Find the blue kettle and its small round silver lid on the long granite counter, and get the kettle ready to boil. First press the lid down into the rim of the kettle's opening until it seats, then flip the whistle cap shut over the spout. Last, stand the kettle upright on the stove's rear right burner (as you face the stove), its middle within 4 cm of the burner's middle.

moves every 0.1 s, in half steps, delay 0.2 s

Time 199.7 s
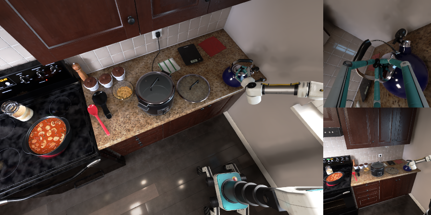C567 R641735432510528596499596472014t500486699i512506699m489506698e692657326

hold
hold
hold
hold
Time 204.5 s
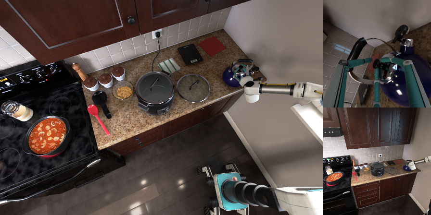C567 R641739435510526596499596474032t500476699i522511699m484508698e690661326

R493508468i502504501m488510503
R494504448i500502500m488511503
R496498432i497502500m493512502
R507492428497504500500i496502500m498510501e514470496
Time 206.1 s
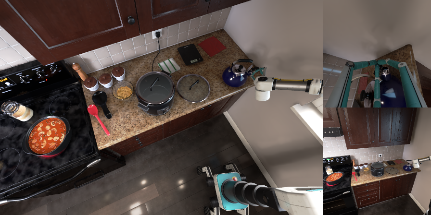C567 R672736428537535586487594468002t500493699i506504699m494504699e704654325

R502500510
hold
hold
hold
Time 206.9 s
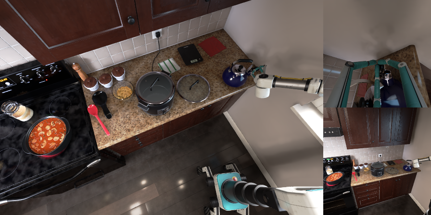C567 R674737431536535586487594468005t500491699i507504700m493504700e704656326

hold
hold
hold
hold
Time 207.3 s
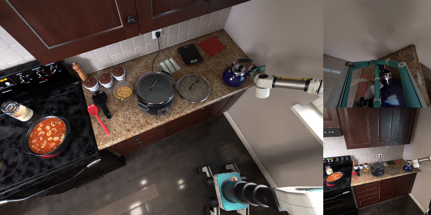C567 R673737431536535586487594468005t500491699i507504700m493504700e703656326

R500500497
R501504496
R502510494502502501500
R504512495
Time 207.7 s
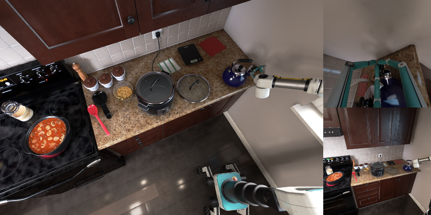C567 R673737431536535586487594468004t500491699i507504700m492504700e703656326

R501512496m500502500
R500512497
R500514497m498504501
R501514498
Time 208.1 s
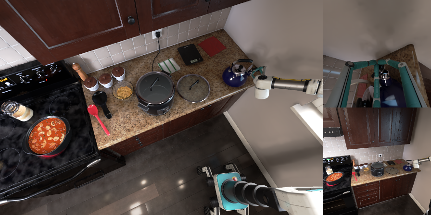C567 R674740431537534586486594469003t500491699i507504700m494502699e703658326

R501512498m497504501
R500510497
R500510497m497503501
R500510497
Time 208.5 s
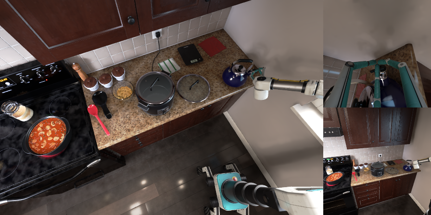C567 R675743431537534586486594469004t500491699i507504700m493505699e703660326

R498514499m497504502
R498516499
R498496499m497508503
R503494500m496510503
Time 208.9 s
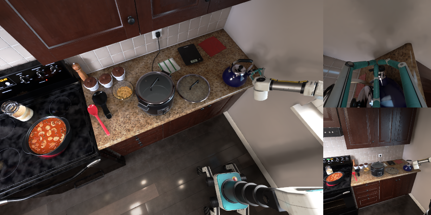C567 R675744431537534587486594469004t500490699i507504700m494499698e703661326

Rm496512503
R501500498
Rm496509503
Rm497509503
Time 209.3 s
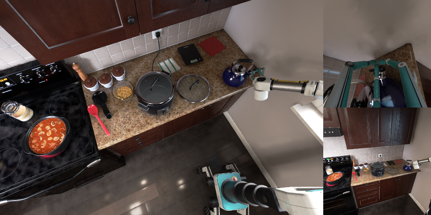C567 R675743431537534586486594469004t500491699i507504700m492503699e704661326

R500500497
R501488493m497510502
R500470484498500499500
R493448474496498499500m497508501
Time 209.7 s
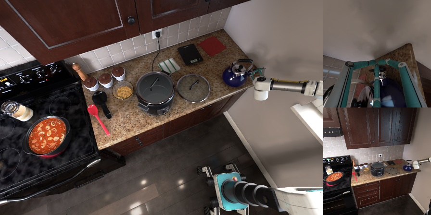C567 R675743430537534586486594469005t500491699i507504700m492505700e704660326

R481430466492494501500t500497500i503501500m495504500
R466424459482488503500t500492500i508504500m494499499
R452424455471484504500t500487500i512507499m491499498e533428478
R439426460465480505500t500484500i514508500m488502499e529434477
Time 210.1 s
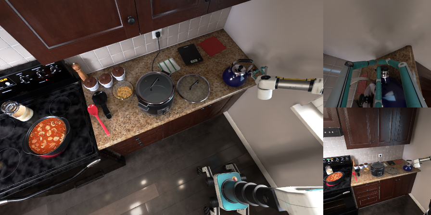C567 R672733425534539586487592463016t500487699i511506700m487513701e709651324

R431428471462478505500t500485500i513508500m488505499e522446479
R425430487464478506500t500491500m492504500
R422432503462478508500
R421440517465478508500
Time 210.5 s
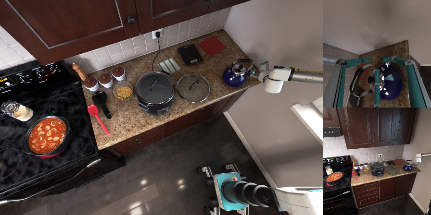C567 R660722420522558578490581443050t500468699i527516699m473516699e713640320

R423446524466480506500
R438458521475484505500
R454470514482488503500
R476482506
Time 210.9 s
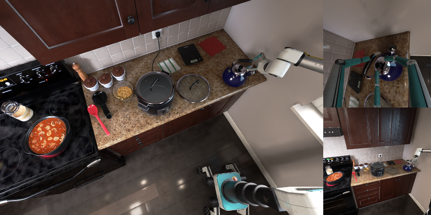C567 R646713423511574566494567426052t500467699i528516699m472516699e708641321

R490492500497496500500
hold
hold
hold
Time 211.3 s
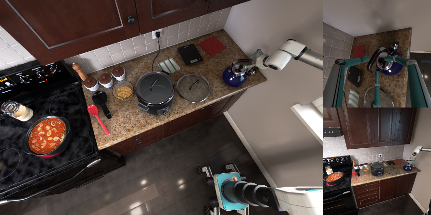C567 R643712424508577564496564423052t500467699i528516699m472516699e706642322

R499506507
R499518517
R500534531
R501542540502500501500
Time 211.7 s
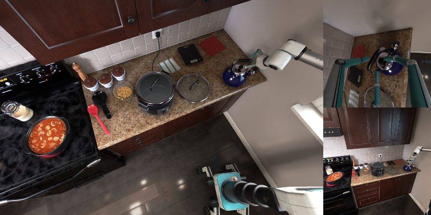C567 R643713425508577564497564423052t500467699i528516699m472516699e705643322

R502544541
R502542538
R500536534502500501500
R500532531t500502500i498498500m502498500
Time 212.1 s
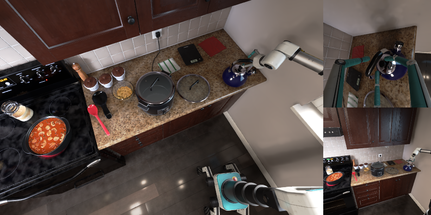C567 R644721433507577564496564423052t500467699i528516699m472516699e702650324

R500526528t500505500i496497500m504497500
R501522521t500501500i499499500m501499500
R501512514t500507499i491495498m509495498
Rt500502500i499500500m501500500
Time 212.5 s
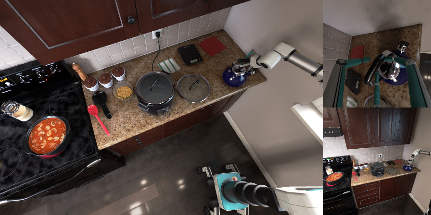C567 R644727439507577564496564423045t500471699i525514699m475514699e698656326

R498498499t500506498i493496498m508496498
Rt500501501i500500501m500500501
Rt500503501i498499501m502499501
Rt500502501i498499501m502499501
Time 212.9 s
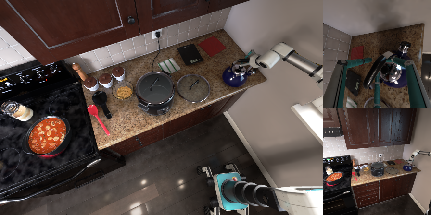C567 R645727440507576564496564424032t500476698i519511698m481511698e697657326

Rt500505500i496498500
Rt500505500i496498500m504498500
Rt500505500i496498500m504498500
Rt500505500i496498500m504498500
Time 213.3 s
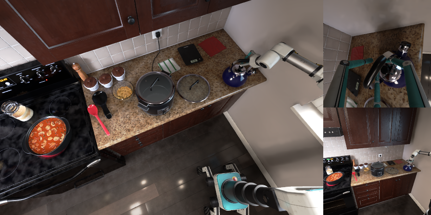C567 R645727440507576564496564424025t500481699i516510699m483510699e697657326

Rt500505500i496498500m504498500
Rt500505500i496498500m504498500
Rt500505500i496498500m504498500
Rt500505500i496498500m504498500
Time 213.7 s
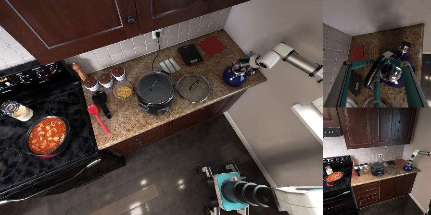C567 R645727440507576564496565424013t500488699i511507699m489507699e697657326

Rt500505500i496498500m504497500
Rt500505500i496498500m504497500
Rt500505500i496497500m504497500
Ri496497500m504498500
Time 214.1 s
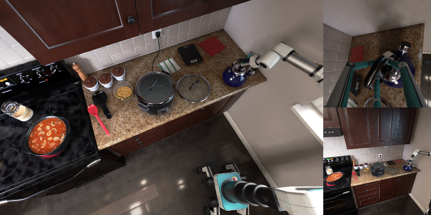C567 R645727440507576564496564424001t500494700i506504699m494504699e697657326

Rt500502499i498498499m502499499
Rt500506497i494496497m507496497
Rt500506498
hold
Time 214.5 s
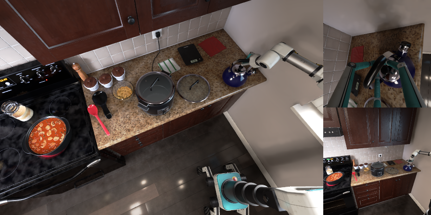C567 R645727440507576564496564424000t500495700i505504700m495504700e697657326

hold
R498486496
R498476496
R495464496
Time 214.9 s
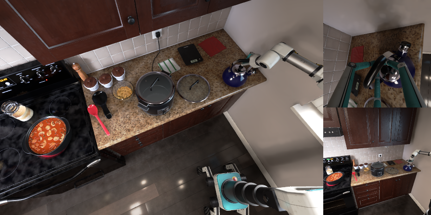C567 R645727440507576564496564424000t500496700i505504699m495504700e697657326

R495454496t500505498
R492438494
R489422488t500507497i490488495m510490495
R486414470500502500500t500515493i479480489m521481489
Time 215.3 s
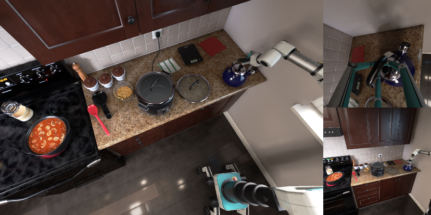C567 R644723440507577564496564424003t500498699i505511700m495509700e698655325

R484408450500504500500t500522489i470475482m529476482
R489428426499508502500i471476483
R493446408499510502500m528477483
R499464395497510500500t500520491e534450484
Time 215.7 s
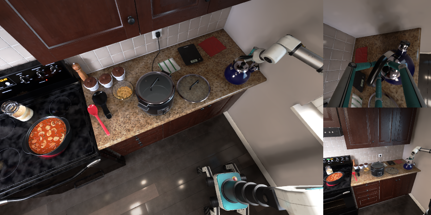C567 R642710434508576564494565424000t500500698i504510700m497508700e699646323

R500468391498512499500e527448480
R498468389498512499500e522452479
R497468388497512500500e519456480
R495468390497512500500e517460480
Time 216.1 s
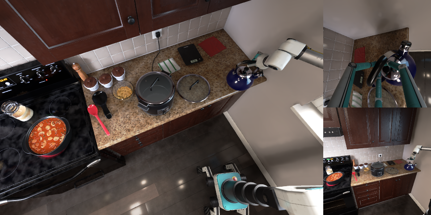C567 R642707416513576564489565425000t500500698i504509700m497509700e706636319

R497470391497512500500e510462482
R497470391498512499500e508464481
R498470389497512500500e505464481
R497468388497512500500e503466481
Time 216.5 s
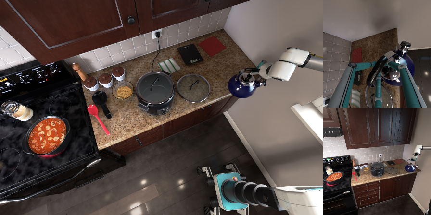C567 R642703398517576563484565426000t500500698i503510700m496508700e709628315

R495470390497512500500e498466480
R492470390497512500500e495468481
R494472391497514500500e494468479
R497470391497514500500e494470479
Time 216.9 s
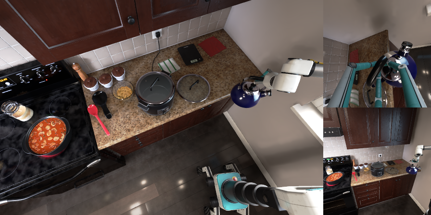C567 R642700379521576562478565427000t500500698i503510700m496508700e709621311

R500472391498512499500e491470480
R498470389498512499500e491470480
R495472390497512500500e487472479
R492472390497512500500e484472479
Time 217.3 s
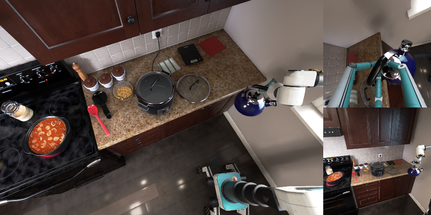C567 R642697360526576560473565429000t500500698i504510700m497508700e707615307

R494472391497512500500e484472479
R497472391497512500500e481472479
R497472391497512500500e481472476
R497474394497512500500e478474477
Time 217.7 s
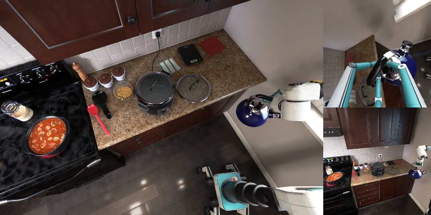C567 R642694341530576558468565431000t500500698i504509700m497509700e704610303

R496474398497512500500e478476477
R496476411497510500500e480480481
R497478425497510500500e484484482
R498482443e489488485
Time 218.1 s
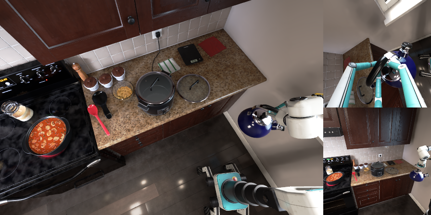C567 R642691324534576555463565433000t500500698i503510700m496508700e699605299

R498484459e493492489
R496486476499502502500e498496496
Re501500498
hold
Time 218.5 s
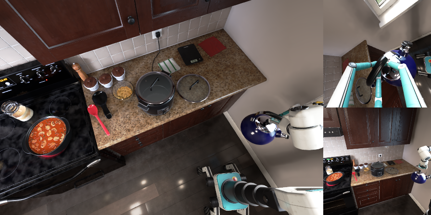C567 R642689316535576554461565434000t500500698i503510700m496508700e696603297

hold
hold
hold
B501502501
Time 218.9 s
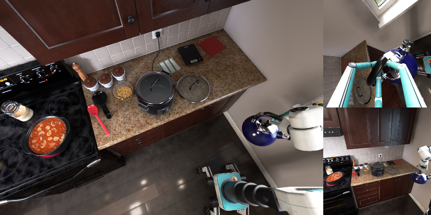C567 R642689316536576554461565434000t500500698i503510700m497508700e696603297

B502507502
B503512504
B505517506
B506521508
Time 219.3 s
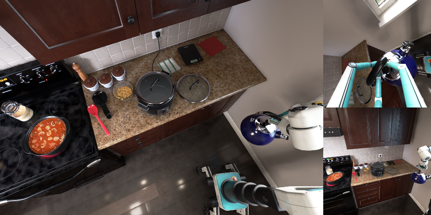C567 R640689317535576554462565434000t500500698i504509700m497509700e693603298

B507526509
B509531511
B511535513
B511538514
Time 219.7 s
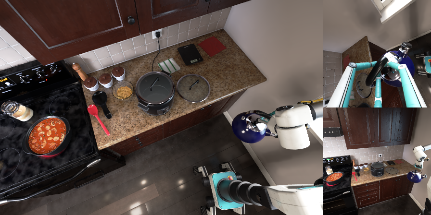C567 R625689318534576555463565433000t500500698i502511700m496507700e678603301

B512542516
B513547517
B514551518
B515554520
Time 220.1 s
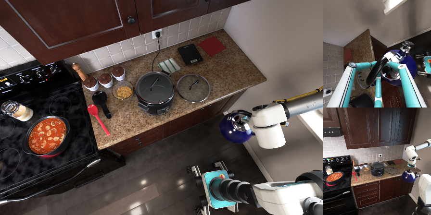C567 R602689320531576557467565431000t500500698i502511700m496507700e657603305

B516557521
B517560522
Rm528477483 B517563523
B518565524
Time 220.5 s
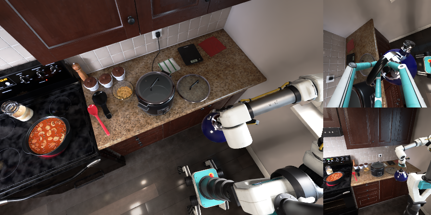C567 R571689321528576558471565429000t500500698i503510700m496508700e626603310

Rm529479484 B518567524
Ri476474484 B519569525
Ri476474484 B519571526
Rm530479483 B520572526
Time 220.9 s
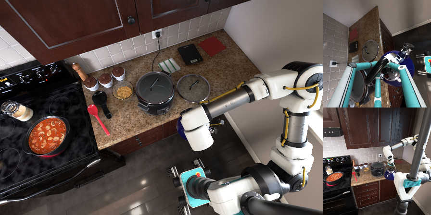C567 R535690321524576560476565428001t500500698i500512699m495507700e591603313

B520573526
B520573527
B520574527
B520573527
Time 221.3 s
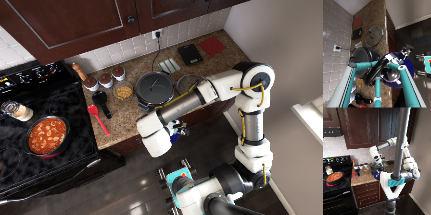C567 R495690316519576562482565426001t500500698i498513699m495506700e552603313

B520573526
B520572526
B519571526
B519570526
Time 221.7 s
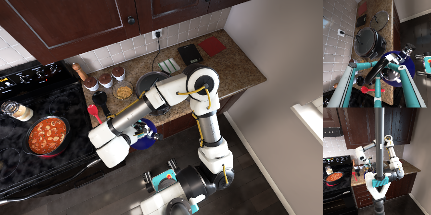C567 R456689309514576563488565425001t500501698i498513699m495506700e513603310

B518568525
B518566524
B517563523
B517561522
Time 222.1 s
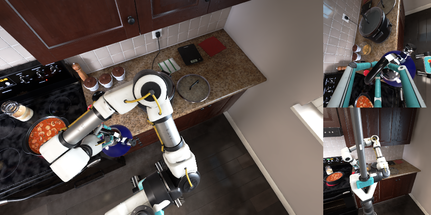C567 R420689299509576564494565424002t500501697i497513698m495506700e477603305

B516558521
Rm530480483 B516555520
B515552519
B513548518
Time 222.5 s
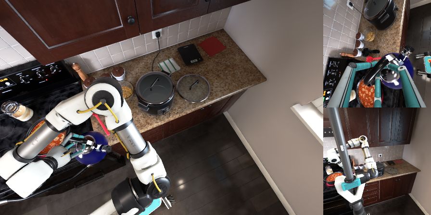C567 R389690288505576565499565424002t500501698i496513698m495506700e446603298

B512544516
B511540515
B511536513
B509532511
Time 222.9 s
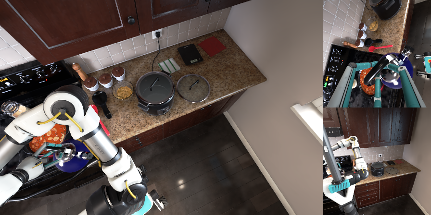C567 R366689279502576565502565424002t500500698i495514698m495505700e423603292

B508527510
B506522509
B505518507
R505490497497500503500 B504514504
